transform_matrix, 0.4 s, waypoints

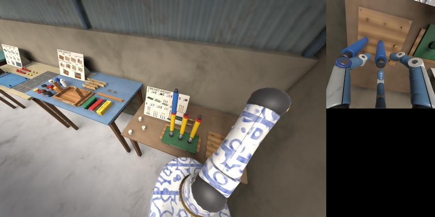R 392 -336 192, 0 0 -100, 61 79 0, 49, tips 0 -33 147, 28 16 147, -28 17 147. Base. Camera 19 153 917, 66 2 -75, 2 -100 0
matrix: -0.791 0.612 -0.004 0.392 0.612 0.791 0.001 -0.336 0.004 -0.001 -1.000 0.192; gripper: 0.049; thumb: 0.000 -0.033 0.147; index: 0.028 0.016 0.147; middle: -0.028 0.017 0.147
base: 0.000 0.000 0.000

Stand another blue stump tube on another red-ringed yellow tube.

matrix: -0.791 0.612 -0.002 0.392 0.612 0.791 -0.001 -0.336 0.001 -0.002 -1.000 0.170; gripper: 0.036; thumb: 0.000 -0.025 0.147; index: 0.022 0.013 0.147; middle: -0.022 0.013 0.147
